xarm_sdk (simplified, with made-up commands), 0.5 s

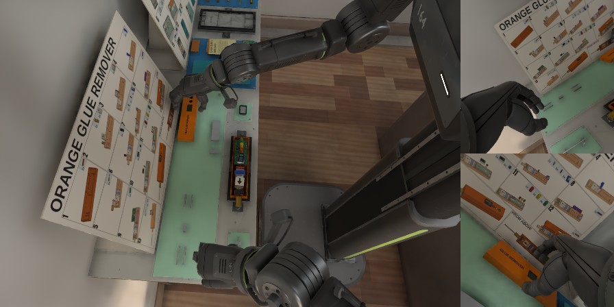R 492 -156 44, 18 0 -98, 98 0 18, 49, tips 12 9 104, 20 70 106, 5 70 105, -8 34 55, -18 33 50. L 382 219 128, 0 -21 -98, -100 0 0, 15, tips 13 -26 104, 20 -53 105, 6 -53 106, -8 -34 55, -18 -33 50. Base. Camera 369 298 687, 1 -45 -89, -100 -6 2
right.set_servo_cartesian([491.5, -155.6, 43.9, 169.9, 0.0, 90.3])
right.set_gripper_position(516)
right.move_thumb(12.3, 8.6, 104.4)
right.move_index(19.8, 70.0, 105.7)
right.move_middle(5.0, 70.3, 105.3)
right.move_ring(-8.1, 33.6, 55.4)
right.move_little(-18.1, 32.6, 49.7)
left.set_servo_cartesian([382.1, 219.1, 128.0, -179.8, -12.0, -90.1])
left.set_gripper_position(157)
left.move_thumb(12.5, -25.7, 104.1)
left.move_index(19.7, -53.0, 105.1)
left.move_middle(5.5, -53.5, 105.5)
left.move_ring(-7.9, -33.6, 55.5)
left.move_little(-17.5, -33.2, 49.6)
base.move(0.0, 0.0, 0.0)

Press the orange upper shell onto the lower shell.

right.set_servo_cartesian([487.7, -157.3, 21.5, 170.8, 0.1, 90.2])
right.set_gripper_position(515)
right.move_thumb(12.3, 8.7, 104.5)
right.move_index(19.7, 70.1, 105.7)
right.move_middle(5.3, 69.9, 105.3)
right.move_little(-17.9, 32.6, 49.8)
left.set_servo_cartesian([382.2, 219.2, 127.9, -179.8, -12.0, -90.1])
left.move_thumb(12.4, -25.7, 104.1)
left.move_index(19.7, -53.9, 105.8)
left.move_middle(5.5, -54.1, 105.0)
left.move_ring(-8.0, -33.5, 55.5)
left.move_little(-17.4, -33.2, 49.7)
